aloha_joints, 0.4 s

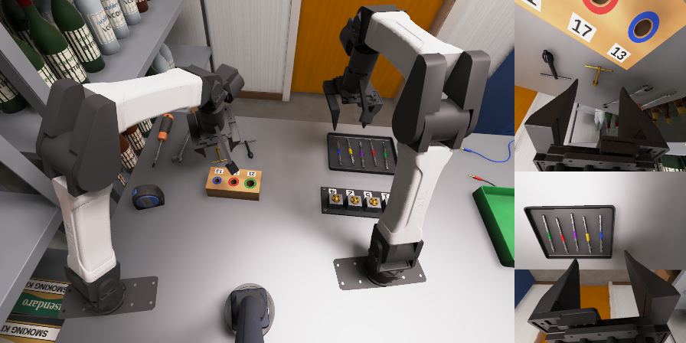R joints 1 24 74 80 92 2, 399 -296 127, 3 -3 -100, 1 100 -3, 75. L joints 38 26 86 54 106 47, 398 57 59, 35 8 -93, -19 98 1, 69. Camera -88 -7 635, 58 -5 -81, -9 -100 0
[0.663, 0.457, 1.499, 0.942, 1.852, 0.814, 0.92, 0.021, 0.412, 1.298, 1.405, 1.601, 0.030, 1.00]

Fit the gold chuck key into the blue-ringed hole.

[0.670, 0.462, 1.509, 0.904, 1.887, 0.851, 0.92, 0.021, 0.412, 1.298, 1.405, 1.601, 0.030, 1.00]
